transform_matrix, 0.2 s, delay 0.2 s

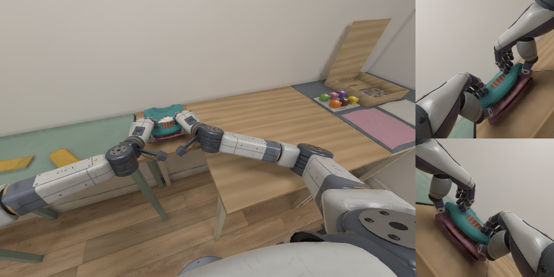R 628 -59 65, 63 18 -76, 69 31 65, 25, tips 15 28 123, 21 67 125, 4 68 125, -13 65 122, -27 68 109. L 627 49 67, 63 -16 -76, -69 32 -65, 32, tips 15 -21 124, 21 -69 125, 4 -68 125, -13 -67 122, -27 -69 109. Base. Head -18 46. Camera 127 -25 493, 66 -22 -72, -31 -95 0
right matrix: -0.348 0.694 0.630 0.628 0.935 0.307 0.178 -0.059 -0.070 0.651 -0.756 0.065; gripper: 0.025; thumb: 0.015 0.028 0.123; index: 0.021 0.067 0.125; middle: 0.004 0.068 0.125; ring: -0.013 0.065 0.122; little: -0.027 0.068 0.109
left matrix: -0.345 -0.693 0.633 0.627 -0.934 0.319 -0.160 0.049 -0.091 -0.646 -0.758 0.067; gripper: 0.032; thumb: 0.015 -0.021 0.124; index: 0.021 -0.069 0.125; middle: 0.004 -0.068 0.125; ring: -0.013 -0.067 0.122; little: -0.027 -0.069 0.109
base: 0.000 0.000 0.000
head: -0.315 0.803

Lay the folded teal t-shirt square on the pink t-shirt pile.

right matrix: -0.348 0.693 0.631 0.607 0.935 0.307 0.178 -0.059 -0.070 0.652 -0.755 0.066; gripper: 0.014; thumb: 0.015 0.034 0.122; index: 0.021 0.063 0.125; middle: 0.004 0.065 0.125; ring: -0.013 0.062 0.122; little: -0.027 0.065 0.109
left matrix: -0.346 -0.692 0.633 0.604 -0.934 0.319 -0.161 0.048 -0.091 -0.647 -0.757 0.068; gripper: 0.029; thumb: 0.015 -0.024 0.125; middle: 0.004 -0.069 0.125; ring: -0.013 -0.070 0.122; little: -0.027 -0.072 0.109
head: -0.312 0.803
